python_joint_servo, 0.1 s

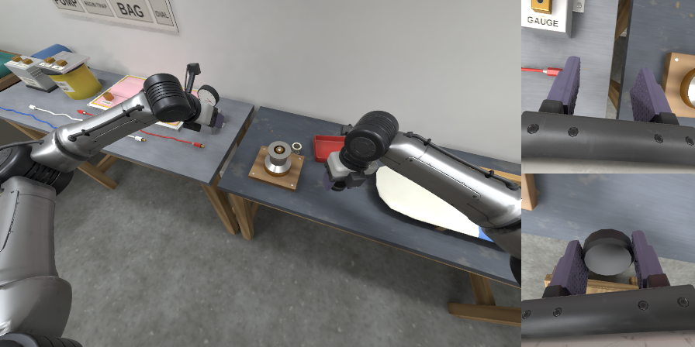R joints 90 27 -86 97 91 -94 -136, 528 -85 103, 0 0 -100, 43 -90 0, 49. L joints 75 61 -64 113 60 -79 -131, 576 322 158, 62 -1 -78, -1 -100 1, 56. Torso joints 212. Base. Head 21 57. Camera 225 25 528, 50 19 -84, 36 -93 0
right.servo_j([1.576, 0.475, -1.506, 1.695, 1.583, -1.641, -2.366])
right.gripper.move(0.049)
left.servo_j([1.312, 1.059, -1.114, 1.974, 1.039, -1.380, -2.284])
left.gripper.move(0.056)
torso.move(0.212)
base.move(0.000, 0.000, 0.000)
head.move(0.363, 1.002)

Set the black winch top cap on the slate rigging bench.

right.servo_j([1.518, 0.575, -1.534, 1.776, 1.529, -1.592, -2.286])
right.gripper.move(0.039)
left.servo_j([1.309, 1.060, -1.116, 1.974, 1.036, -1.378, -2.284])
torso.move(0.214)
head.move(0.362, 1.000)
